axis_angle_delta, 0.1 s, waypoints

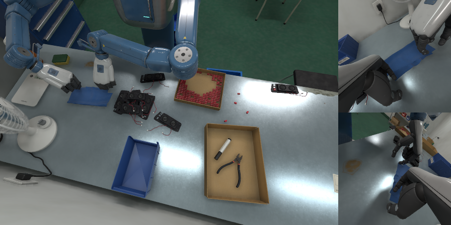R 602 -347 26, 1 -13 -99, -3 99 -13, 26, tips 21 33 176, 21 99 178, 9 61 105, -14 57 94, -30 56 85. L 534 -143 28, -18 -12 -98, -98 -8 20, 23, tips 21 -35 176, 22 -97 178, 9 -62 105, -14 -58 94, -30 -56 85. Camera 964 366 830, -36 -10 -93, -22 98 -2

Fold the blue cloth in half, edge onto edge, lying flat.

right position: 0.0 0.0 -0.1; rotation: -0.02 0.99 -0.13 0.1; gripper: 2.6; thumb: 0.0 0.1 0.0; index: -0.1 0.1 0.0; middle: 0.0 0.0 0.0; little: 0.0 0.0 0.0
left position: 0.0 0.0 -0.1; rotation: -0.17 -0.91 0.38 0.7; gripper: 2.4; thumb: 0.0 0.0 0.0; index: 0.0 -0.1 0.0; middle: 0.0 0.0 0.0; ring: 0.0 0.0 -0.1; little: 0.0 0.0 0.0
